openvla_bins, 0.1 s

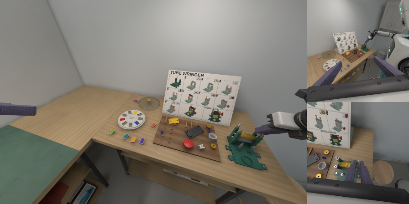R 486 130 456, 15 41 90, 96 17 -24, 17. L -278 42 195, 86 10 50, 46 30 -84, 128. Base. Camera 489, 0 -81 -58

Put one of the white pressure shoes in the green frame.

128 128 129 128 128 128 0 128 128 128 128 128 128 255 128 128 128
